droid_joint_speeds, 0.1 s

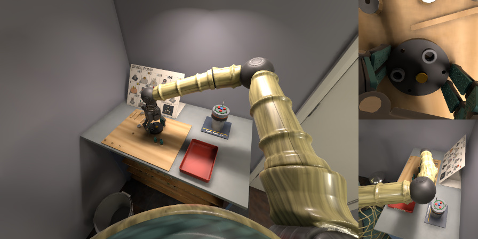R joints 101 25 66 98 -82 -70 46, 744 -7 905, 0 -1 -100, 38 -92 0, 95. Torso joints 668. Base. Head -13 43. Camera 131 -19 1522, 71 -16 -68, -23 -97 0

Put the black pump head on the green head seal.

[0.07, 0.02, 0.01, 0.05, 0.05, -0.03, 0.01, 0.23, 0.001, 0.000, 0.000, 0.00, 0.00, 0.00]
